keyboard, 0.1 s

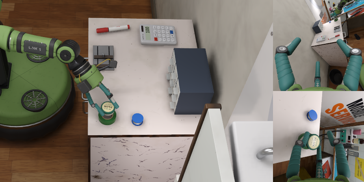R 14 1251 868, 62 64 -45, 52 -77 -38, 57. L -50 1037 1653, 39 18 -90, -92 4 -39, 102. Camera 1326, 7 80 60, 100 -8 0

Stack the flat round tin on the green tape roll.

R> f6 x6
